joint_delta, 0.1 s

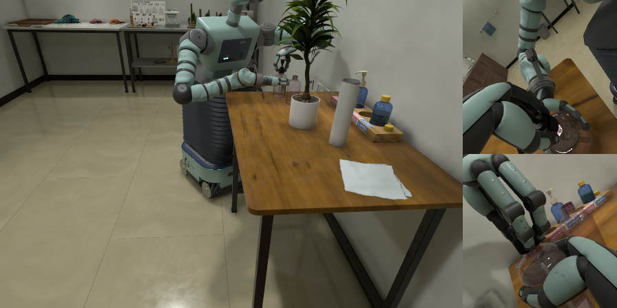R joints 57 46 -51 128 24 -34 130, 475 64 801, -15 97 -21, 99 16 1, 34, tips 16 18 103, 20 65 103, 5 63 105. L joints 97 58 -52 111 137 -86 -6, 480 44 858, 0 0 -100, 25 97 0, 25, tips 13 -20 105, 20 -57 105, 5 -58 105. Torso joints 69. Base. Camera 1457 -945 1180, -70 51 -49, 58 82 2

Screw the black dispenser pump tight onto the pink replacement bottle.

R496497495491496508496485t503546476i497470492m499480493 L492525501548410557621503t500501499i500497500m500498500 T501 B500500500
